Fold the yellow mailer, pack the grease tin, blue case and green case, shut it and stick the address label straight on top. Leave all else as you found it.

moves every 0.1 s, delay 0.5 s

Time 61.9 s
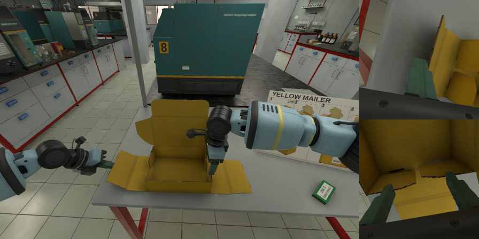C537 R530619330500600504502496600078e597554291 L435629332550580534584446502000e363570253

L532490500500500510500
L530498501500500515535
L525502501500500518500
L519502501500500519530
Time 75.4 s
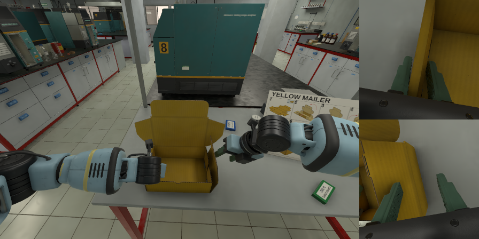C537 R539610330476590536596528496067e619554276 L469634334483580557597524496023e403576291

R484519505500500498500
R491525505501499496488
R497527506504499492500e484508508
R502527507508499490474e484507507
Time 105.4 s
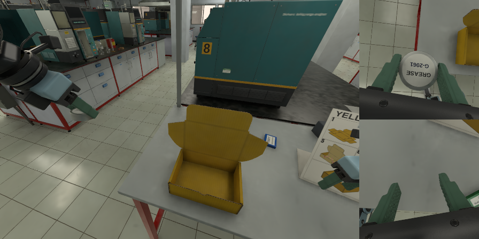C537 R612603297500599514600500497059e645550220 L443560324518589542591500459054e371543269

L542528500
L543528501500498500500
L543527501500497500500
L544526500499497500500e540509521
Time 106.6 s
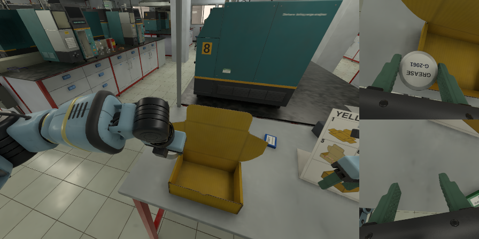C537 R612603297500599514600500497059e646550220 L499597324513590541595500470054e417555299

L524537510499501500500e524519497
L505544514e507523497
L498544513e500523496
L499537510e502518495
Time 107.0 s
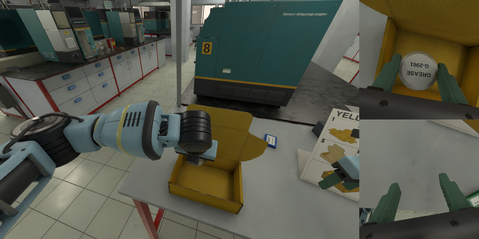C537 R612603297500599514600500497059e645550220 L520604323512591540596500471054e439558301

L501529506e503514496
L501521504
L500517503
L500515503
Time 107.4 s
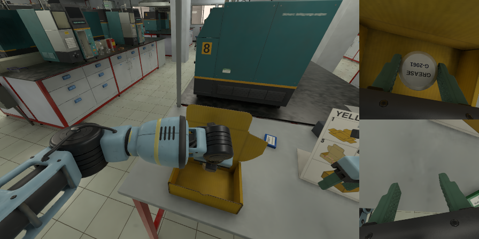C537 R612603297500599514600500497059e645550220 L529621327512592538595500470054e446567299

L500509502
L500503501500500500512
hold
hold
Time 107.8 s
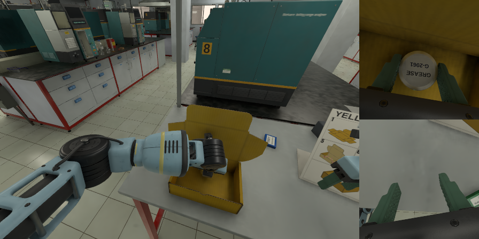C537 R612603297500599514600500497059e645550220 L529633330512591539595500470054e447573298

hold
L500496499
L498478494
L497458489
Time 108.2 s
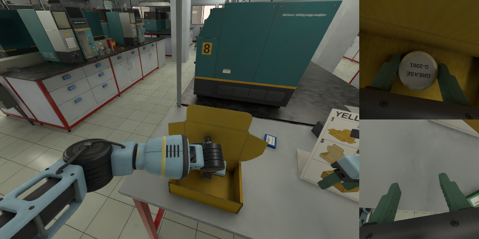C537 R612603297500599514600500497059e646550220 L530636330512591539595500470066e447574297

L498448488e495472507
L499448487e497471506
L492455485499500501500e492476505
L481465483497500501500e482482504
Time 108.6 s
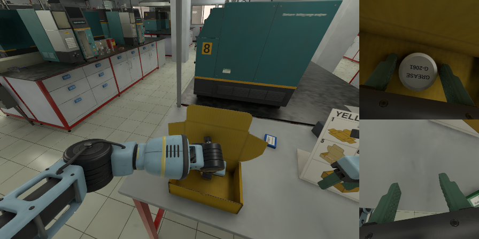C537 R612603297500599514600500497059e646550220 L529634330512591539595500470066e446572298

L464478489496499501500e467489502
L450488498497499501500e454494499
L445493503497500501500e448497496
R498501503500501500512 L445494504497500501500e449498493
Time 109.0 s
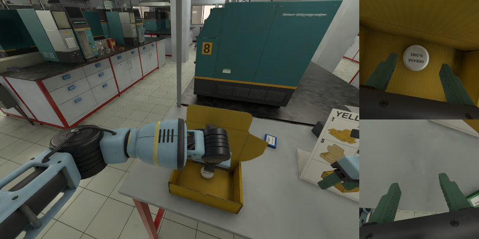C537 R612603297500599514600500497059e645550220 L528612325513591539595500470066e443561300

R491501518502506499500 L446495504497500501500e450497489
R483501535503512499519 L446497503497500501500e451497486
R480502543503515499500 L446498502497500501500
R482504545504516499513 L446500499496499501500
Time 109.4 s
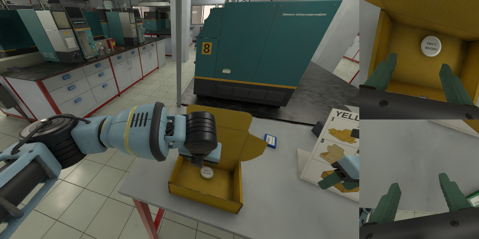C537 R612603297500599514600500497059e646550220 L511604321511593535595500470066e425558300

R489504545505516498500 L447499496496496501500
R496505544505515498500 L447500493497494501500
R503506545504512499500e485497533 L448501492497493501500e459496471
R509507545503508500500e484497531 L448501491496493501494
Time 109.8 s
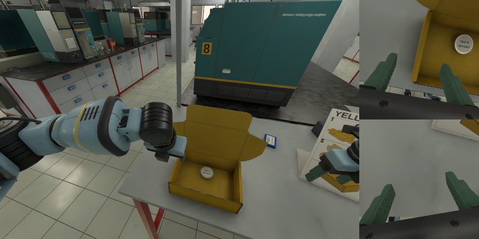C537 R607603307503599516599499485083e643549234 L488602323510594531595500470066e403557294

R512508545502506499500 L448500490496493501500
R513511545502505499500 L448501488496493501500
R512512545502505499500 L448500487496493501500
R513512544502505499500 L448500486496493501500
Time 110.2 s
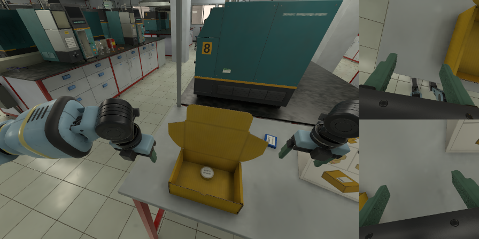C537 R604605327510597521593499462096e637548251 L464601321508596527597499476066e384556283

R514513544502504499500 L448500486496493501500
R514513540502504499500 L453500486497493501500
R508508524e481503518 L471500490
R504502508 L490500496499499500500
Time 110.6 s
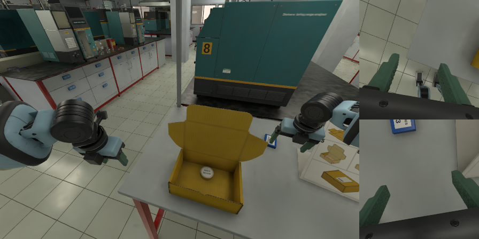C537 R608609347512597522589500453096e628549265 L442602316504597522599499486060e369555267

hold
R502501500500500500500
hold
hold
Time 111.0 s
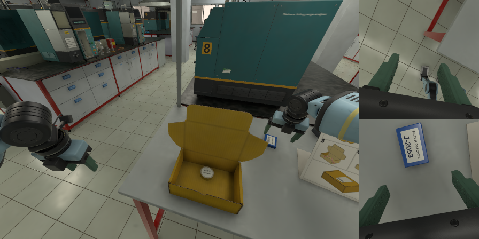C537 R613615364514596523585500447096e618553276 L421602310501598518600500497060e360554252

hold
hold
R501499500 L501500501
hold
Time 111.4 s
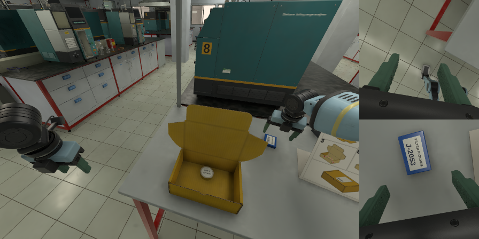C537 R614615365515596523585500448096e617552277 L420602310501598517600500496060e360554252

L501500500
hold
hold
hold
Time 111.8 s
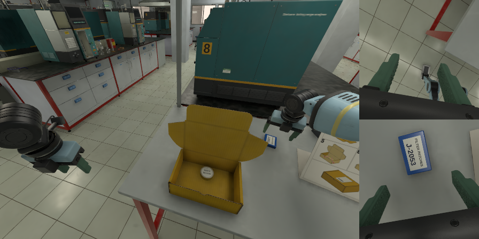C537 R614615365515596523585500448096e617552277 L420602310501598517600500497060e360554252

R506506510
R511513520
R512517524
R511520520
R507529511
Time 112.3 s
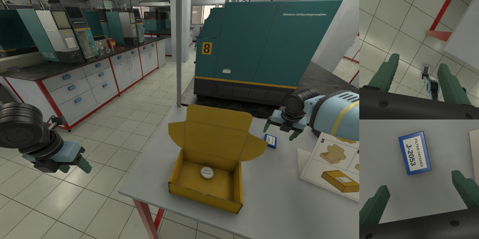C537 R614615365515596523585500448096e617552277 L420602310501598517600500497060e360554252

R503536504 L500500500
R501536500
R500527499
R500513500
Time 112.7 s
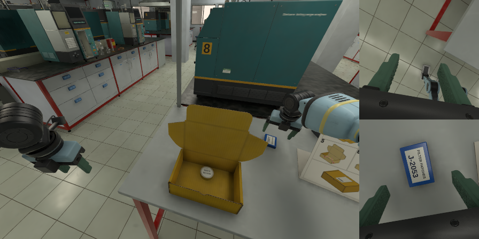C537 R618620373514596523585500448096e605558285 L420602310501598517600500497060e360554252

hold
R500500500
R501501499500500500460
R501501499500500500460
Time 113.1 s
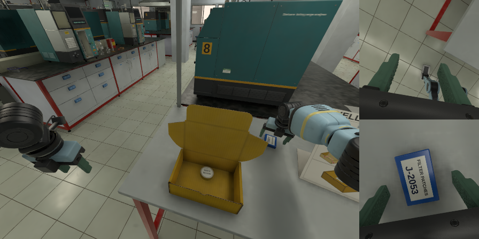C537 R620634375514596523585500448096e598567288 L420602310501598517600500497060e360554252

R500500500500500500460
R499500500500500500468
hold
hold
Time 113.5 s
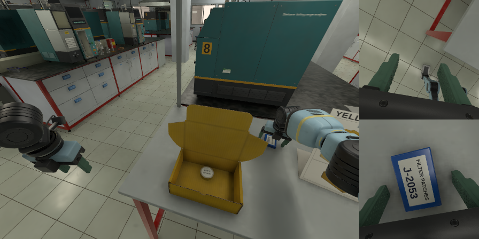C537 R620636375514596524585500448096e597567288 L420602310501598517600500497060e360554252

hold
hold
R500492501
R500472501
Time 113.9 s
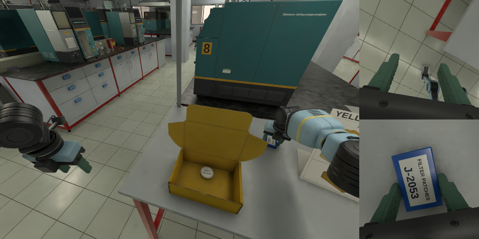C537 R620636375514596524585500448055e597567288 L420602310501598517600500497060e360554252

R500462501
R501476499
R500494499
hold
hold
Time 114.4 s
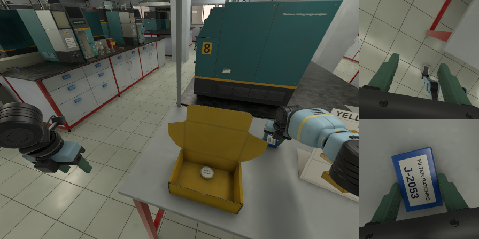C537 R619631375515596524585500448055e600564287 L420602310501598517600500497060e360554252

hold
hold
R499500500
hold
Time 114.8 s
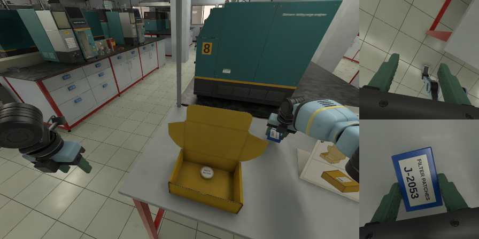C537 R620625375514596523585500448055e603561286 L420602310501598517600500497060e360554252

hold
R497491492e518489491
R494483483e532482482
R493480478e533482478
R491479472
R489478467
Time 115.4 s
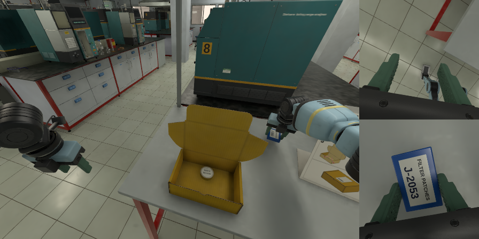C537 R619625375514596523585500448055e603561286 L420602310501598517600500497060e360554252

R488481461498498501500
R487490457496496502500
R486495455495494503500e524494471
R486496455494492503500e520494474
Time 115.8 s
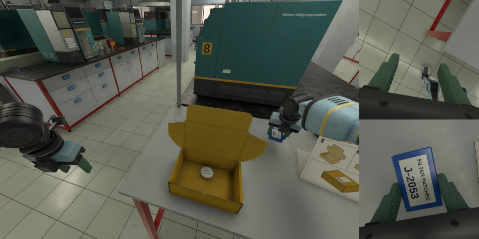C537 R617618368515596524585500448055e617554277 L420602310501598517600500497060e360554252

R486497454493491503500e518497474
R486498454492491503500e515498476
R487499454492491504500
R488499454493491504500
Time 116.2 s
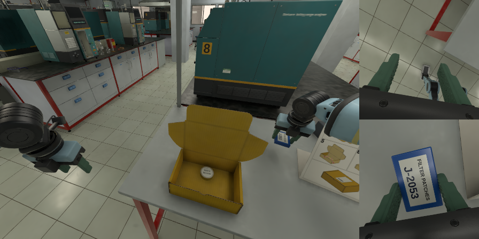C537 R611612351513597521587499451055e629550264 L420602310501598517600500497060e360554252

R482500457494494503500
R473500461495498501500
R465500467496499501500
R460500472497500501500
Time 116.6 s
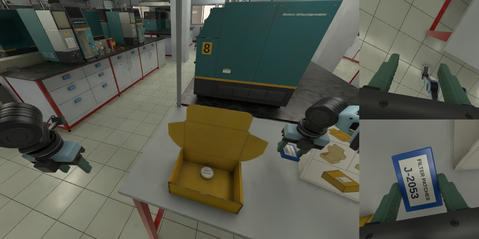C537 R605611331506599513593499463055e636549253 L420602310501598517600500497060e360554252

R457500478497500501500e494496514
R456500482497500501500 Le500497500
R454500489499500501500
R453500496502500500500
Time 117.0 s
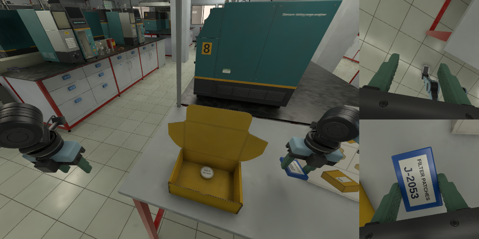C537 R596611313503600506595500470055e639549247 L420602310501598517600500497060e360554252

R452502501504500499500
R452500505505500499500
R453499507506500499500
R453499508506500498500e466496536
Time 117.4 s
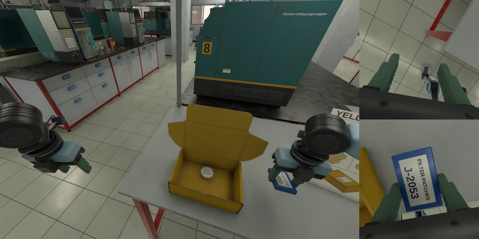C537 R577610304502600503595499470055e635548255 L420601310501598517600500497060e360553252

R453499508507500498500e461495535
R455500508509499498500
R471515505507499498500
R494538501
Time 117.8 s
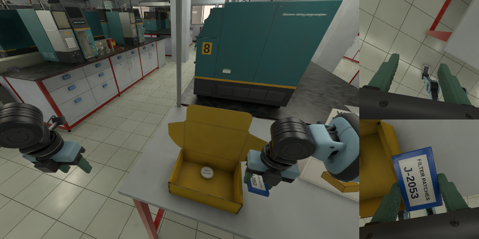C537 R557611305503600509595500470055e623548271 L420602310501598517600500497060e360553252

R506546499
R505541499e501520499
R502533500e498515500
R500528500e498514500
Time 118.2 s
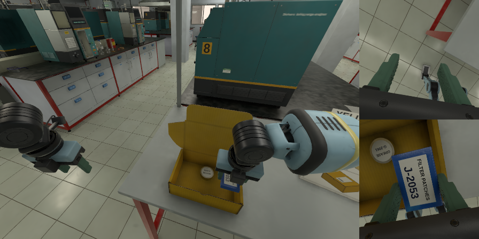C537 R537611308507598521596500470055e608548284 L420601310501598517600500497060e360553252

R500518499
R501507499500500500510
R500501500
hold
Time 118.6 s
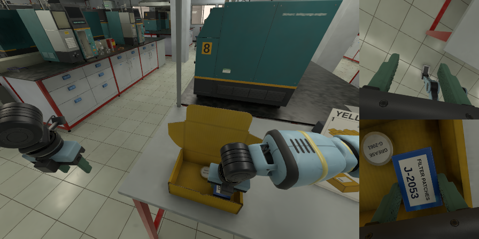C537 R538629308507597521596500470055e607557284 L420601310501598517600500497060e360553252

hold
hold
R500478501
R500457501
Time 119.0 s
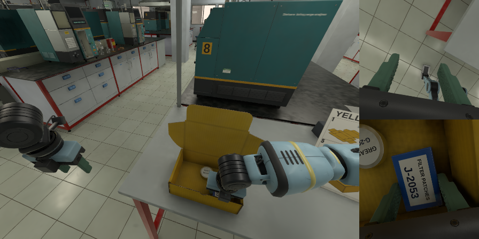C537 R538635308507597521595500470065e607560284 L420602310501598517600500497060e360553252

R497448500e503470500
R497451499499500500504e501471500
R506461500496500501500e510479493
R520475500493500503505e522488484
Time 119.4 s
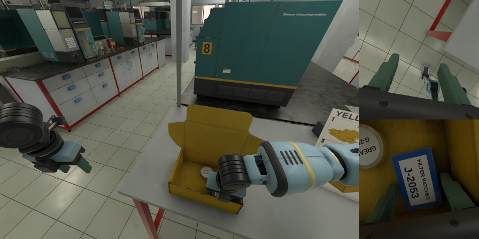C537 R538635308507598521595499470065e607558284 L420602310501598517600500497060e360553252

R536490499491500503500
R547501497490500503500
R551503497491500503500
R551502496491501502507
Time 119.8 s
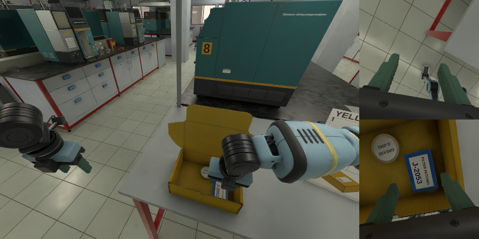C537 R537613308507598521596500471069e610547282 L420602310501598517600500497060e360553252

R550501495492501502500e526500467
R549501494492502502500
R549502492495506501500
R549503490498510499500
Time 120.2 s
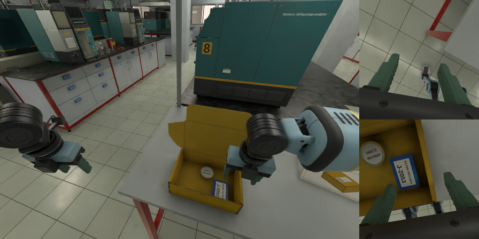C537 R554609307502600507596500470073e625548269 L420601310501598517600500497060e360553252

R549504490500512498500
R549505490500512498500
R549505489500513498500
R548504487500514498500
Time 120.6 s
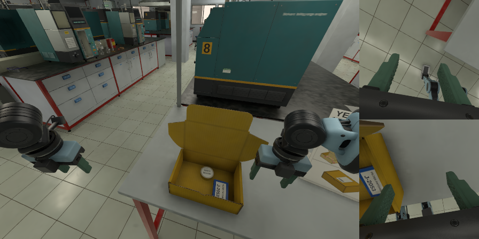C537 R575610304498600495595500468080e635548254 L420601310501598517600500497060e360553252

R545503485502515498500
R543502482503516497500
R541502478503517497500
R538502474502517497500
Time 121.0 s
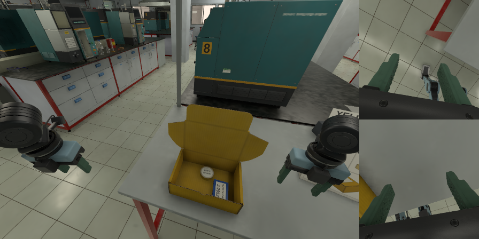C537 R597612300499600495588498452080e642550238 L420601310501598517600500497060e360553252

R537502470502517497500
R535501467503517497500
R534501464503517496500e496505452
R532501461502517497500e492508453
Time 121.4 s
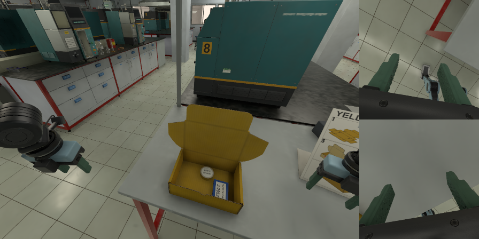C537 R616613293501600498574498432080e645551220 L420601310501598517600500497060e360553252

R530501460503517497500
R526501461502515497500
R515500476501509498500
R505500492
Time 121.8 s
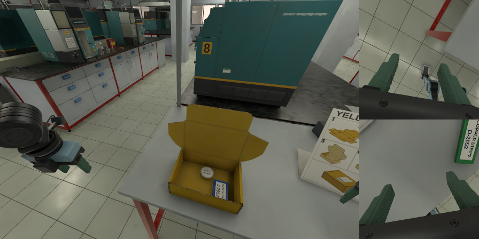C537 R632614279505600501554498416080e645552200 L420601310501598517600500497060e360553252

hold
R500500501500500500500
R502503501
R514516505500499500500
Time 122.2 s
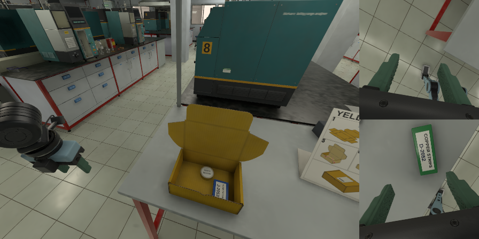C537 R644614263510599503532500405080e640553183 L420601310501598518600500497060e360553252

R524530509e505502513
R519537506500499500500e504503511
R507536502e503501509
R500533499e502502507
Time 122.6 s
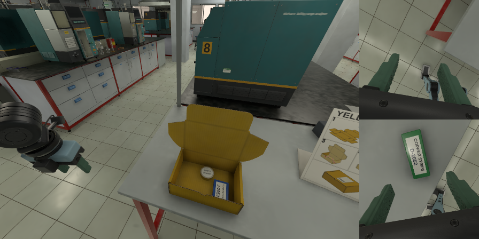C537 R644614262510599503531500405080e640553183 L420601310501598517600500497060e360553252

R499526499
R499516499
hold
hold
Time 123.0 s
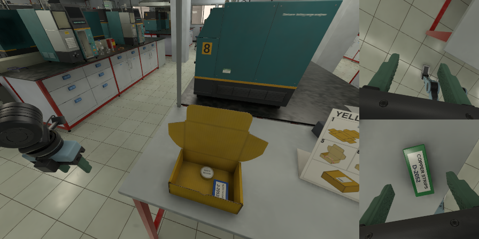C537 R651627265510599503533500406080e642554188 L420602310501598517600500497060e360553252

R500500500500499500460
R500500500500499500460
R500500500500500500460
R500500500500500500471
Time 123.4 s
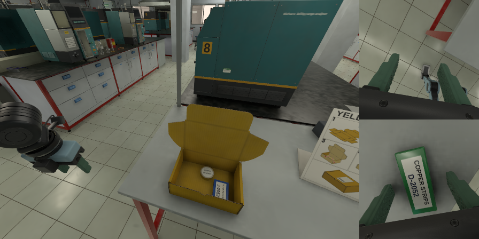C537 R651636264510599503533500406080e642554190 L420601310501598518600500497060e360553252

hold
hold
hold
hold
